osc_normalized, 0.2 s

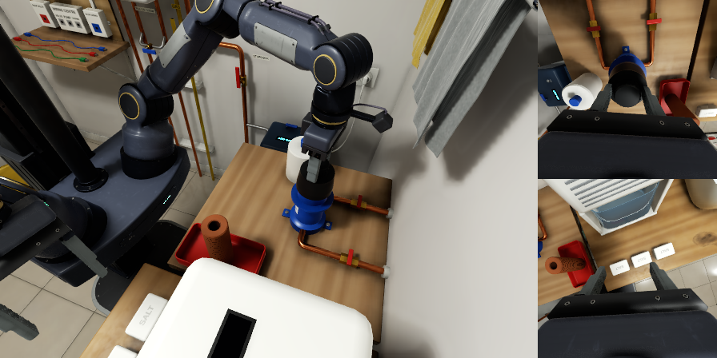R 365 -253 258, 39 -7 -92, -17 -99 0, 79. L 570 158 204, 0 0 -100, -8 -100 0, 54. Camera 641 -250 615, -27 60 -75, 90 43 2

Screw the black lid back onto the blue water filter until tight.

[0.000, 0.000, 0.000, 0.000, 0.000, 0.000, -0.43, 0.000, 0.000, 0.000, 0.000, 0.002, 0.608, 0.02]
